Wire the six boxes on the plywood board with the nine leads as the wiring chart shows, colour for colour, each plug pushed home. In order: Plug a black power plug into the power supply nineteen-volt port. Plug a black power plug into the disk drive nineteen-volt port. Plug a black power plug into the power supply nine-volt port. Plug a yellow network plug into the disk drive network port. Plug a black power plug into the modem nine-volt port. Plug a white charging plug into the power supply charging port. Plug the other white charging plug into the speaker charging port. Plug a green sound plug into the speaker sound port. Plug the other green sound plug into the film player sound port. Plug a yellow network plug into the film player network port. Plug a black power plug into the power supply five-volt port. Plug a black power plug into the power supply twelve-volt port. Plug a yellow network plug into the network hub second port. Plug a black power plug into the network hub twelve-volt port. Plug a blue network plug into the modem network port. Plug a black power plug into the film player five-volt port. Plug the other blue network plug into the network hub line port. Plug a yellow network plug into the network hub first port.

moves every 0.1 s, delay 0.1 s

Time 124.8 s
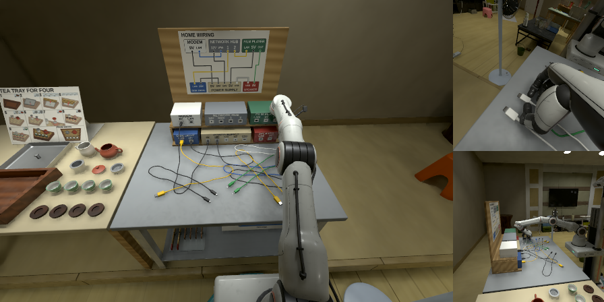C542 R592664417530595507514503401005t524547654i526586656m509561599r486557588l470556580e551592343 E498542

hold
hold
R502499499501502500500
R503500498501504500500t500502501i499499501m499500506r499501506l500499505
R503500498500503500500t500505501i500496501
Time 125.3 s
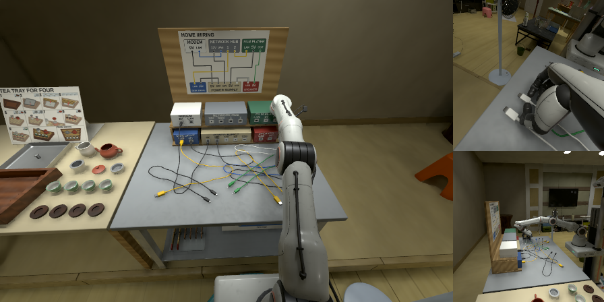C542 R592664417530595507513504401006t524547654i526586656m509561599r486557588l470556580e551592343 E498542

hold
Rt500500499i499500500r500500501
Rt500502498i500498498m500501499r500500498l501500499
Rt501504497i501496497m501500496r500500496l501501496
Rt501506498i501495498m500500495r500500496
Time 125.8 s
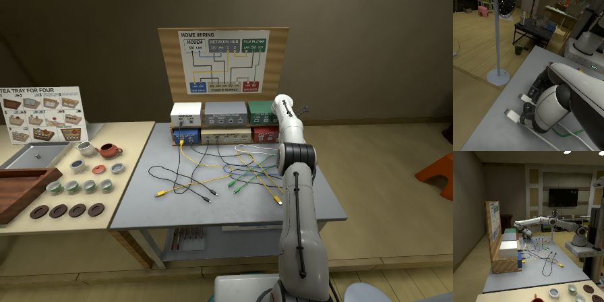C542 R593664417530595506510503401003t524549654i525585656m509562604r486557593l470555584e552594343 E498542

R500498499i501495498m500500495r500500496l501501496
R500496499t500503499i500497499m500500495r500500496l501501496
R500494499t500501500i500499500m500500496r500501496
R500494499m500500496r500501496l500501497
R500495499m500501497r500501497l500501497
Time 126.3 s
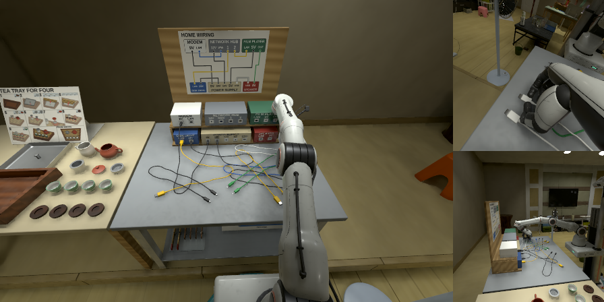C542 R593663417530595506510503401002t524549654i526584656m509562596r486558586l470557578e551594343 E498542

Rt501502499i500497499r500502498
hold
hold
R500493499t500503499
R499486499500499500500t501505499i501496499m500501498r499501498l500500499
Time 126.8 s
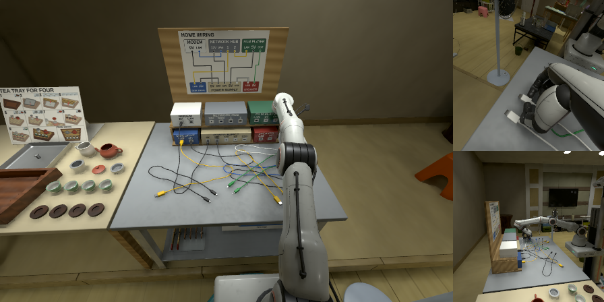C542 R593662417530595507510504401003t524549654i525584656m509562594r486560583l469558575e551594343 E498542

R499478498500496500500i501496498m500501497r499501497l500501498
R496473497500491500500i501495498m500501497
R490469495500486500500t501506498r500501498
R483468493499483500500t501507497i501494497m500500499l500500499
R474474492499481499500t501508497i501493497m500500499
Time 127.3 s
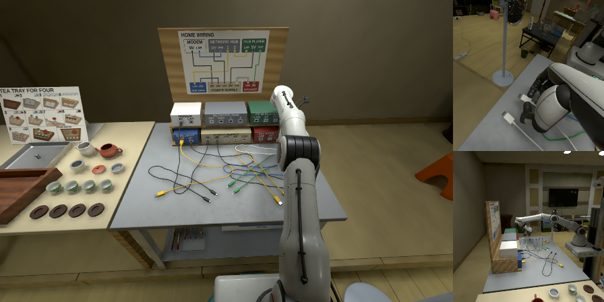C542 R591650416529595510523504403002t525550655i526584656m509564590r485560581l469559573e549582338 E498542

R468483490499481499500t501509496i501491496
R462491489500481500500t501510496i501490496
R462496488500481500500t501511495i502489495r500500499
R461499488499481500500
R463499489499482500500
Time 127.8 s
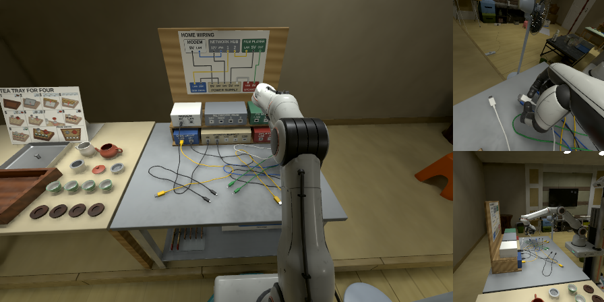C542 R572643411524595521559503419002t524551654i525583656m509564589r486561580l468559572e536557320 E498542

R462499489499481500500
R462500488499480500500
R463500489499481500500
R464500490499482501500
R463501492500481501500
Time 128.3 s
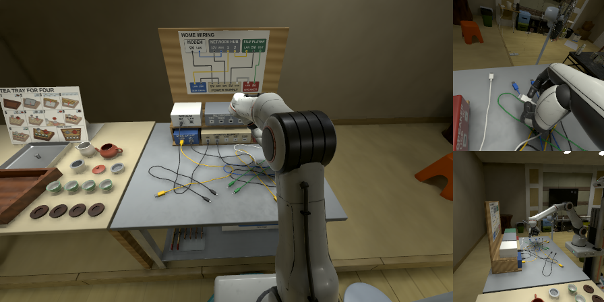C542 R553643407517595526582501443002t524551654i525583656m509564589r486561580l468559572e531549309 E498542

R463502495500481500500
R465505501500481500500
R467509508499481500500
R473513516499481501500
R479516524500481501500
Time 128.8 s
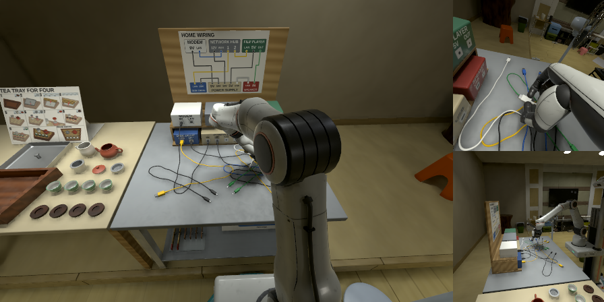C542 R533646406508595530597500476002t524551654i525583656m509564589r486561580l468559572e526545301 E498542

R488516528501481501500
R494515529501482500500
R498512525501488500500
R501509518501494501500
R502504510
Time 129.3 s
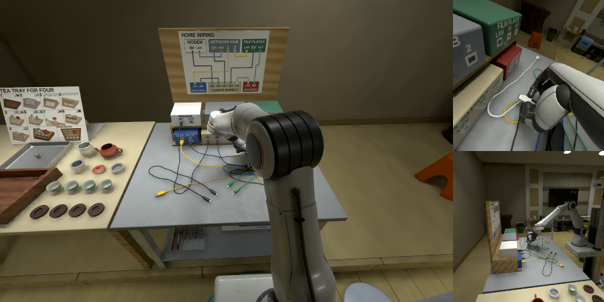C542 R525655421498595530600500508002t524551654i525583656m509564589r486561580l468559572e524549308 E498542

R502500503
Rt502509496i502490495
Rt502506498i501494497m500501499r500501499l501501500
Rt502505499i501495498
hold
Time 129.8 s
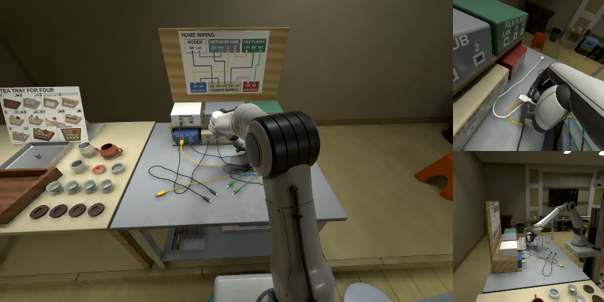C542 R526656423497595531600500509002t524550654i525584656m509564589r486561579l469559572e524549308 E498542

Rt501505498
R502499500
hold
hold
hold
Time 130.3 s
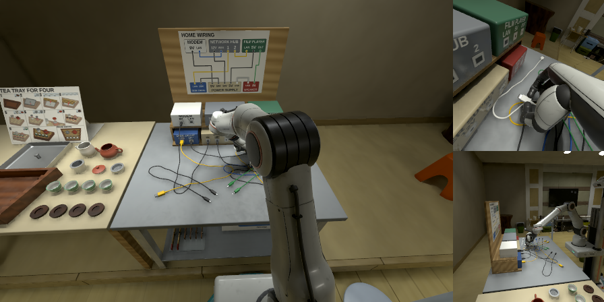C542 R526656423497595531600500509003t525550655i526584657m509565589r486562579l469560572e524549308 E498542

R500498506501499501500
R500497513501498502500
R500497517501498503500
R499497518501497504500
R499497515t501506497i501494497m500499500
R499497511501499502500t501507497i501493497
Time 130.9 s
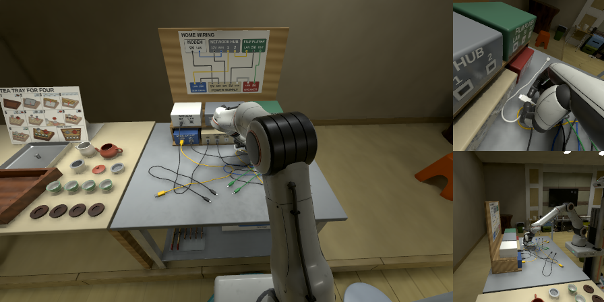C542 R525655430492595531599504512003t525550655i526584657m509565589r486562579l469560572e525551311 E498542

R500498508501499501500t501506497i501494497
R501498506t500505498i501495498
R501498504
R500499503
hold
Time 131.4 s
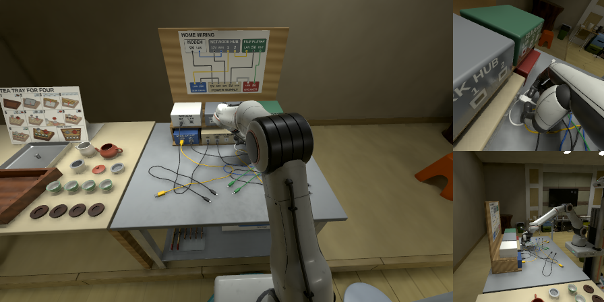C542 R525655435490594531599506514002t524550655i526584657m509564589r486562579l469560572e525553314 E498542

hold
hold
hold
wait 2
R500499500
hold
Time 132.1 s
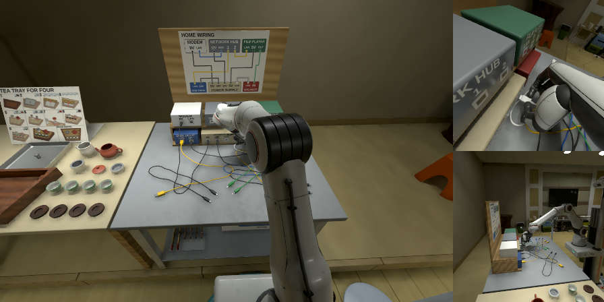C542 R524655436490594532599506514002t524551654i526584657m509564589r486562579l469560572e525553314 E498542

hold
R500499497t501507497i501493497
R500499494t501508496i501491496
R501499491t501505498i501494497
R501499491
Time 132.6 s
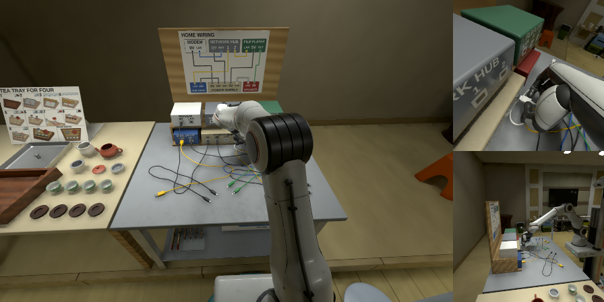C542 R524655435490594532599506514002t524551654i525584657m509564589r486562579l469560572e525553314 E498542

R501499494
hold
hold
hold
R501499501501504501500
R501500504502506501500
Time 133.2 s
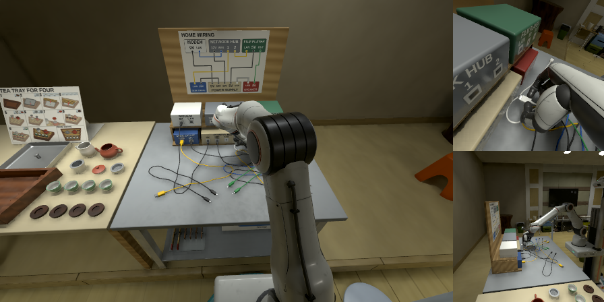C542 R524655433490594532599506513002t524551654i525584657m509564589r486562579l469560572e525552312 E498542

R501500505502504500500
R501499505
R501498504
R500499503
R500499502
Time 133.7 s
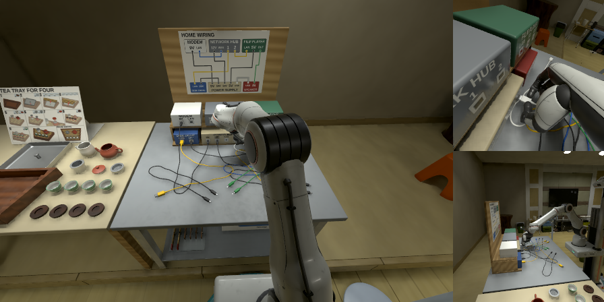C542 R525655435492594534599506508002t524551654i525584657m509564589r486562579l469560572e524554315 E498542

hold
Rt501506498
Rt501507497i501493496
Rt502509496i502490495m500500501r499500500
Rt502512495i502488494
Rt502514494i503486493
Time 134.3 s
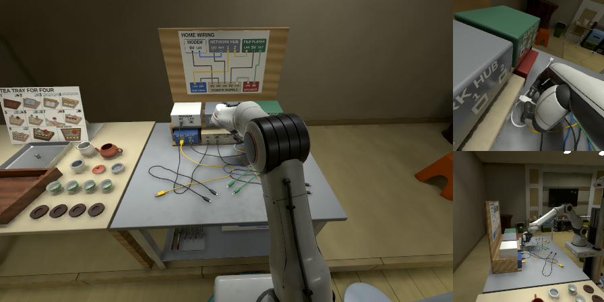C542 R524655436492593535599506508001t524551654i525584657m509564589r485561579l469560572e524554315 E498542

R500499501t502515493
R500499502i503485492
R500499503
R500499504
R500499504
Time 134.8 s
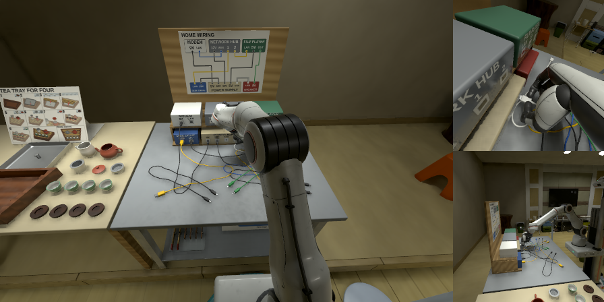C542 R524655437492594534600506508001t523551654i525584657m509564589r485561579l469560572e524555316 E498542

R500498504
hold
hold
hold
R500500501t504513494i503486493m500500501r500499501l501499501
R501500501t503505497i501493496m500499507r500500504l502497504
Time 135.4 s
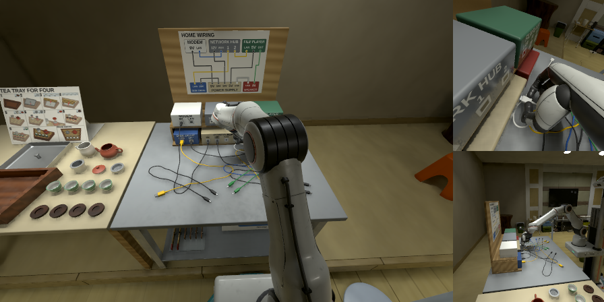C542 R524655437492593535600506508001t522552654i525584657m509564589r485561579l469560572e524555316 E498542

R501500500t502497500i500501499m500497511r501495508l501498506
R501499499t502495501i499503500m500500509r500498507l501498507
R501499494499502499500t501495501i499504500m500500503r500499504
R501499488498503497500t501496501m500500503r500500503l500499502
R501500487497503496500t500498500i500501500m500500503r500500503l500500502
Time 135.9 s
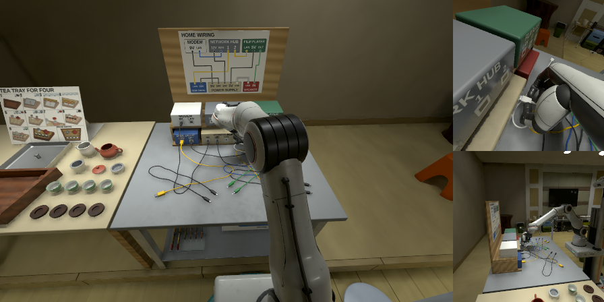C542 R525655436493594534600505506007t524547655i525587657m509562600r486558588l470556580e523555315 E498542

R501502488497503496500r500500503l500500502
Rt500501500m500500503r500500503l501500502
R500501497499501499500t500501500i500499500r500500503l501500502
Rm500500503r500499502
Rt500503500i500497500l500499502
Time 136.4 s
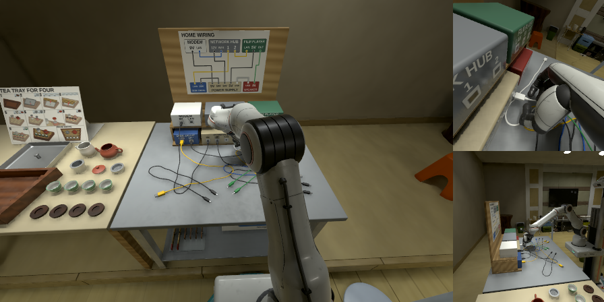C542 R525656432499595531600500503007t525546655i525588657m509562604r486558592l470556583e522555316 E498542

Rt500504500i501495500
Rt500504500i501495500
Rt500503500i501495500
Rt500503500i500495500
Rt500503500i500495500
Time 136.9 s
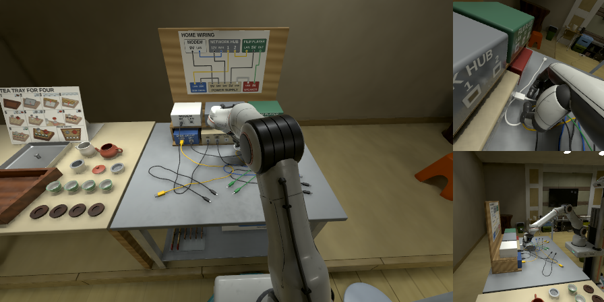C542 R525656432499595531600500503000t525550655i526582657m509562606r486557594l469555585e522555316 E498542

Rt499503500i500494500
Rt500504500i501494500
Rt500504500i500498499
Rt500500499i500498499
Rt501503498i501495497m500500498r500500499l501500499
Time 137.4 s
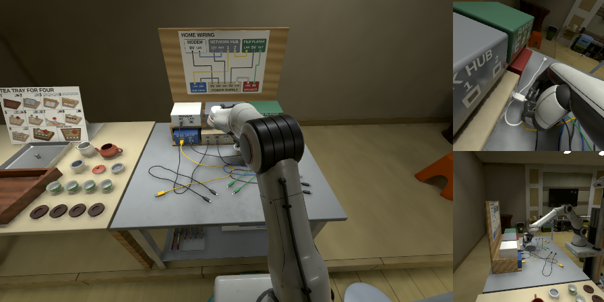C542 R525656432499595531600500503000t524555655i526577658m509562606r486557594l469555585e522555316 E498542

Rt501506497i502492496m500499495r500500496l501501496
Rt501508496i502491495
R501499500m500500495r500500496l501501496
R501499501m500500495r500500496l501501496
R501499503i501492496r500500496
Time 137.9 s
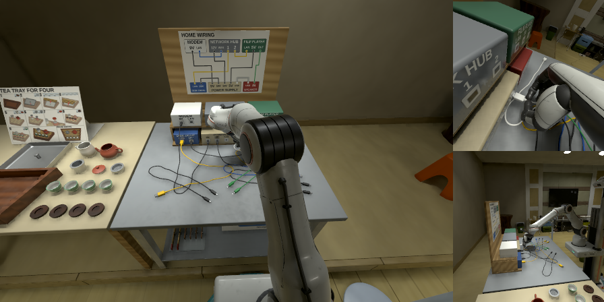C542 R525656432499595531600500503000t524555654i527575657m509561601r486557589l470556580e522555316 E498542

R500499504t501507497m500500496r500501496l500501497
R500499505m500500496r500501496l500501497
R500498505m500500496r500501496l500501497
R500498506t502504499i501495498m500501496l500501497
R500498507t503503499i501496498m500502499r499502499l500501500
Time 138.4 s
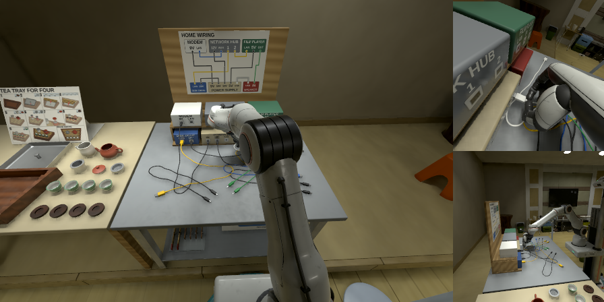C542 R525656433499595531600500502000t522555654i526575657m510561594r486558583l470558575e522556317 E498542

R500498507m500501502r499501502l500499502
R500498508
R499498508i501495498m499499503r500500502l501499502
Rt502503499m499500502r500500502l501500502
R499497503t502501499i501498498m500500503r500500503l501500502
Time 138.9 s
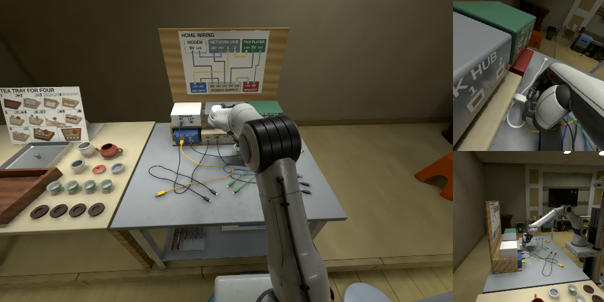C542 R525656434499595531600500502000t523555654i526576657m509562594r486559584l469557576e522557318 E498542

R499498499t502496500i500504499m500500503r500499506l500500504
R499498499t501494501i499508500m500500503r500499507l500500504
R500498499t501494501i499508500m500500503r500499506l500499502
Rt501495501i499506500m500500503l500500502
Rt501496501i499502500m500500503l500500502
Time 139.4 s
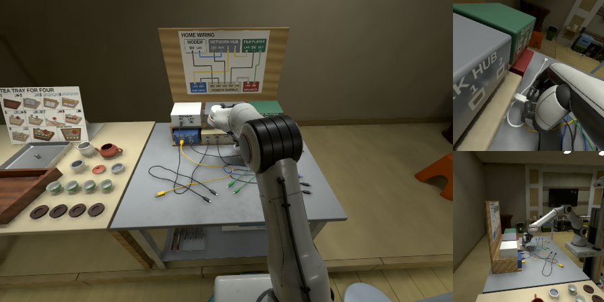C542 R525656433499595531600500503001t523551654i526583657m509562599r486557592l469557581e522556317 E498542

Rt501497501m500500503l501500502
Rt501500500i500499500m500500503
Rt500501500m500500503l501499501
Rm500500503
R501499498l500499501
R501500496
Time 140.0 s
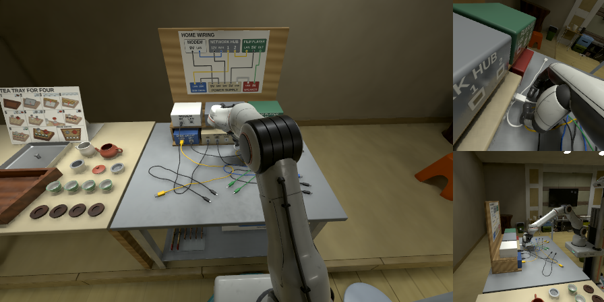C542 R525656433499595531600500503004t525548655i525585657m509562604r486557594l470556584e522556317 E498542

Rt500505500i501495500
hold
Ri500495500
Rt500504500i500495500
Ri500495500
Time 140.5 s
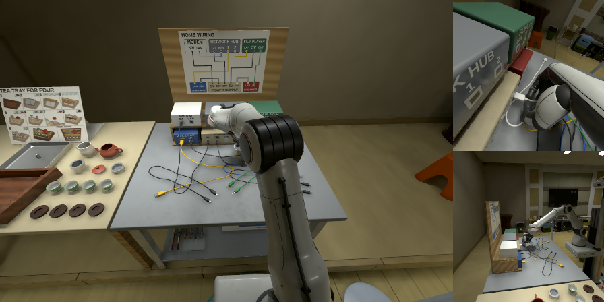C542 R525656432499595531600500503000t525553655i526580657m509562605r486557594l469556584e522556316 E498542

Rt500504500i501495500
Rt500500499i500499499
Rt500504498i501496498m499500499r500500499l501500499
Rt500507496i501493496m500500495r500500496l501501496
Rt501509496i502491496
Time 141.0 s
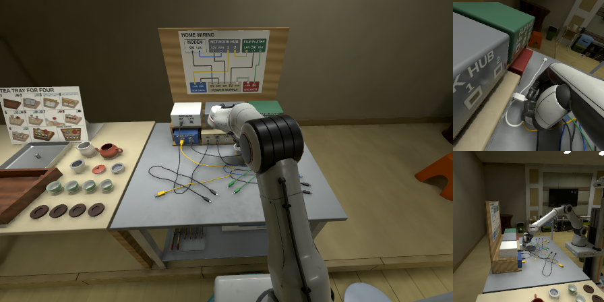C542 R525656432499595531600500503000t525555655i526577657m509562605r486557593l470556584e522556316 E498542

Rm500500495r500500496l501501496
R500499500t501505498i501495498m500500496r500500496l501501497
R500499501t500504498i500496498m500500496r500500496l500501497
R500499503m500501496r500501497
R501499504m500500498r500502498
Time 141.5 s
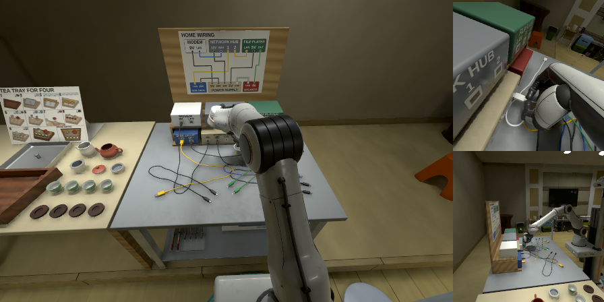C542 R525656432499595531600500503000t524556655i527576657m509562597r486557587l470557578e522556317 E498542

R501499505
R500498506
R500498506
R500498507m500500501r500500501
hold
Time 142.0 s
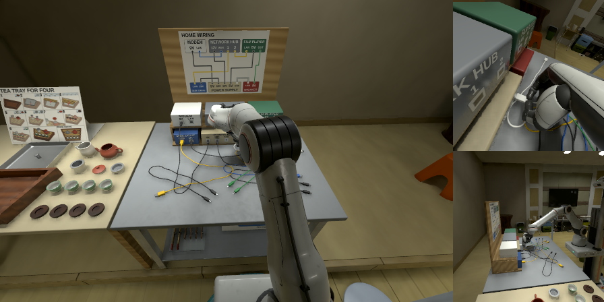C542 R525656434499595530600500502000t523556654i526577657m509562595r486559585l469558577e522557318 E498542

R499498504t502503499i500497498m500500502l501499501
R499498500t502499499i500501499m500500503r499500503l500499502
R500498498t502494500i499506500m500498506r499501505l500499502
R500498497t501493500i499507500m500498506l500499502
Rt501493501i499507500r500500503l500500502
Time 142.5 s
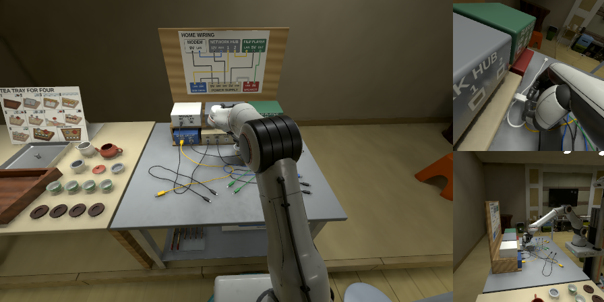C542 R525656433499595531600500503000t524554654i526579656m509561599r486559589l469557579e522556317 E498542

Rt501495501i500503500m499501503r500499502l501500502
Rt501499500l501500502
Rt500501500i500499500r500499502l501500502
Rm500501501l500500502
Rm500501501r500499501
Rl501499502
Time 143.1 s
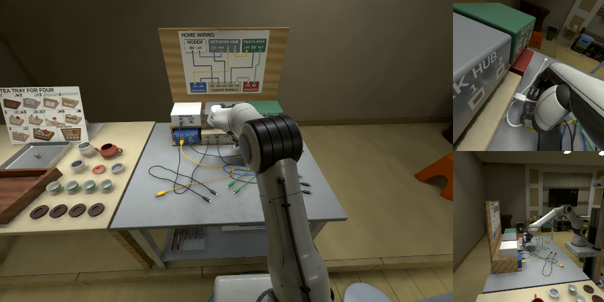C542 R525656433499595531600500503003t525549655i525585657m509561605r486558593l469556583e522556317 E498542

R501499498
R501499497t500502500i500497500
Rt500504500i501495500
Rt500504500
Rt500504500i501495500
Rt500503500i500495500
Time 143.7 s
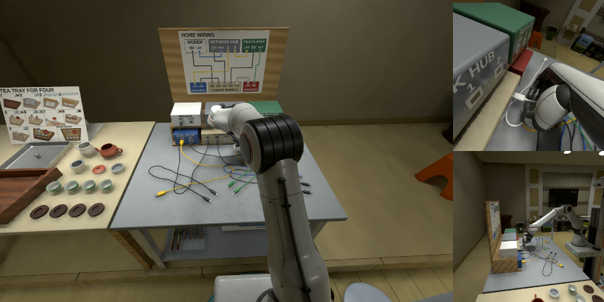C542 R525656432499595531600500503000t525552655i526581657m509562605r486557594l470555585e522556316 E498542

Rt500503500i500495500
Rt500504500i499500500
Rt500504500
Rt500501499i500497499l500500499
Rt500502498i501494498m500500497r500500497l500501497
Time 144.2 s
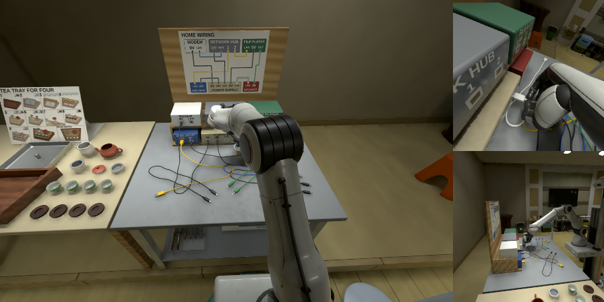C542 R525656432499595531600500503000t524557655i526579657m509562605r486557594l470555585e522556316 E498542

Rm500499495r500500496l501500496
R501500500r500500496l501501496
Rm500500495r500500496l501501496
R500499502i501496498m500500496r500501496
R500499504m500501496l500501497
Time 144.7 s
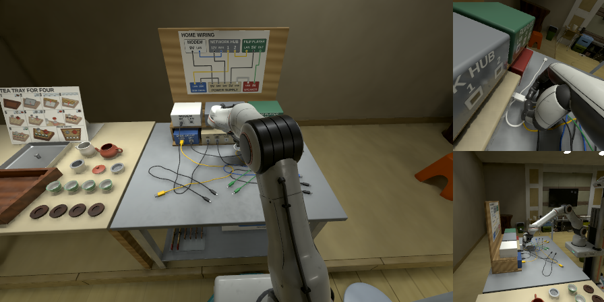C542 R525656433499595531600500503000t524556654i526576657m509561600r486557589l470556580e522556317 E498542

R500499504r500502498
R500499504r500501499l501500500
R500498505l501500501
R500498506
R500498506
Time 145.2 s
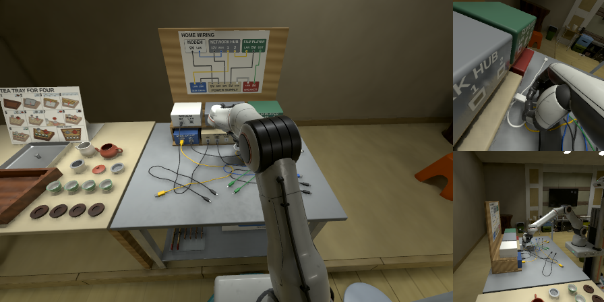C542 R525656434499595530600500502000t523556654i527576657m509562596r486559586l470557577e522557318 E498542

R500498507
R500498508t502504498i501495497m500500499r500501499l500500499
R500498507r500501498
R500498502t502502499i500498498m500500501r500500501l501500501
R500497498t502496500i500504499m500498505r500498504l501498504
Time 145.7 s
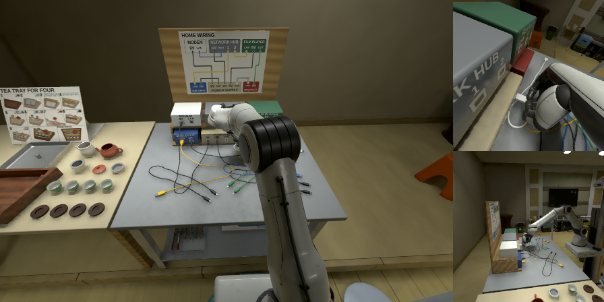C542 R525656434499595531600500502000t522556654i526576656m509562595r486559585l469557577e522557318 E498542

R500498497t502493501i499508500m500497506r500498507l500498506
R500498497t501493501i499508501m500498506r500499507l500499506
Rt500495501m500500503r500500503l500500503
Rm500501502r500500502l501500502
Rm500501502
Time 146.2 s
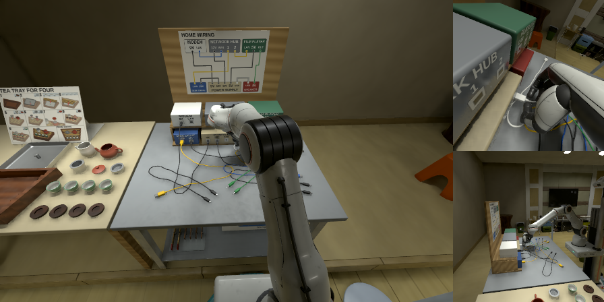C542 R525656433499595531600500503002t524549655i525585657m509560603r486557593l470556584e522556317 E498542

Ri500499500m500501502
R501498498t500501500i500499500m499501502
R501492496m499501501
R501485492
R501483482
R502484471500501500500t500497500i499503500
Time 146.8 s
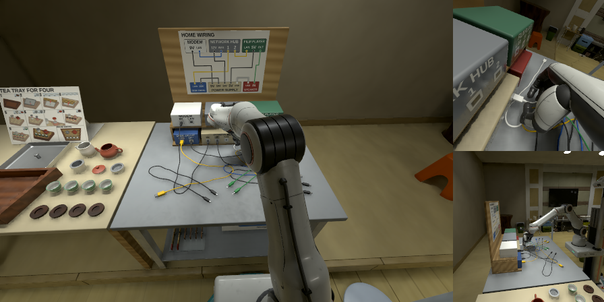C542 R525652431499595531600500503003t524549655i525585657m509561605r486557594l470555585e523552312 E498542

R502487462500507500500t500491500i499508500
R502489458500512501500t500491500i499508500
R508489457499516501500
R518488462499518501500
R530491477499519501500
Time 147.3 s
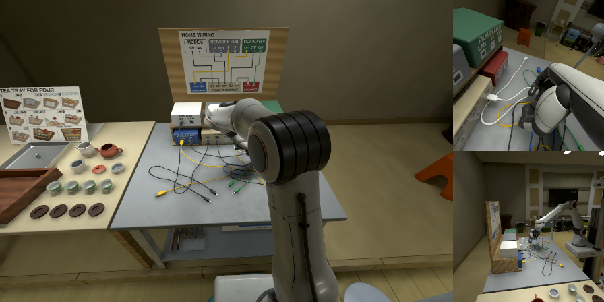C542 R527646412503595532599501488016t524540655i524593657m508561605r486557594l470555585e525545302 E498542

R540493491499519501500
R545495503499519501500
R545497511499519501500
R543498516499519500500
R543498517500519500500
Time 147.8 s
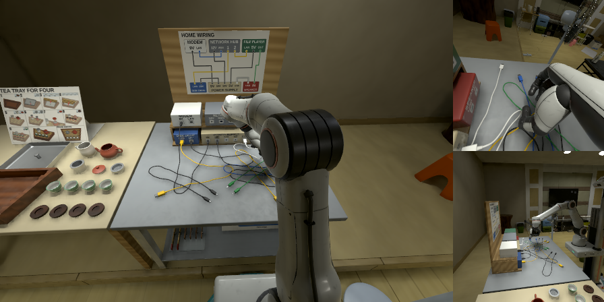C542 R550642410512595528587504451017t524539655i524593657m508561605r486557594l470555585e531549309 E498542

R543499517501519500500
R544499517501518500500
R543499517501518500500
R542500518501518500500
R540506517501518500500
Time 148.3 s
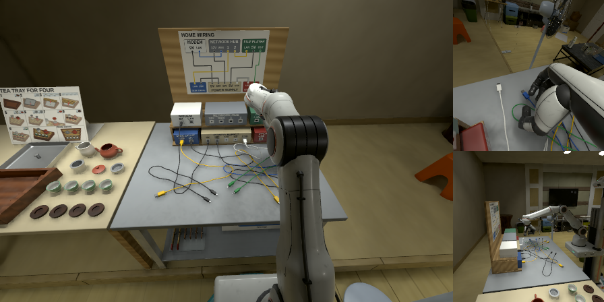C542 R571642418519595523567504426017t524539655i524593657m508561605r486557594l470555585e537560323 E498542

R538514515502517499500
R527521511502515499500
R513523506501512500500
R505515502501507499500
hold
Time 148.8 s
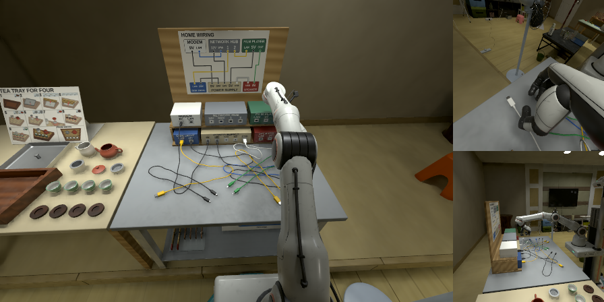C542 R587650425525595517542506410017t524539655i524593657m508561605r486557594l470555585e545582339 E498542

hold
hold
R507504503
R515509506
R519514506
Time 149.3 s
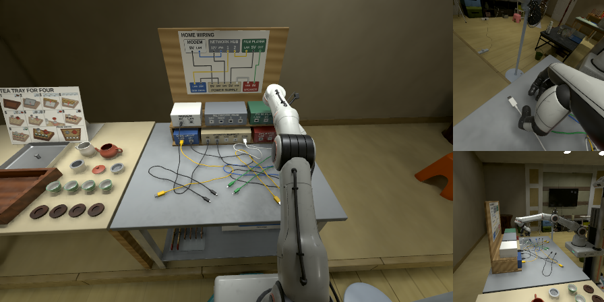C542 R588651426526595518541506409017t524539655i524593657m508561605r486557594l470555585e546584340 E498542

R518515506
R514516505
R508516503
R503512501
R501509500
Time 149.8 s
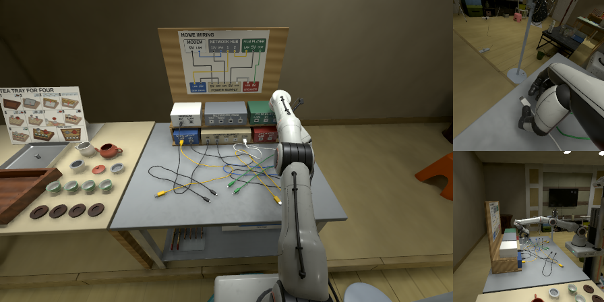C542 R596660429526595517540506409017t524539655i524593657m508561605r486557594l470555585e550594343 E498542

R500505499
hold
hold
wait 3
R500500499
hold
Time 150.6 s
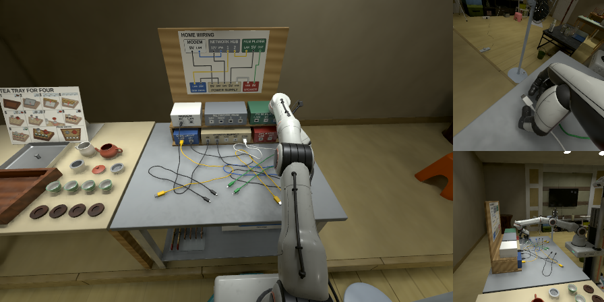C542 R597663429526595518541506409017t524539655i524593657m508561605r486557594l470555585e550595344 E498542

R500501499
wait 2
R500500496500502500500i499501500
R499500493500505500500
R499500491500507500500
R499500490500508501500
R499500489500508501500
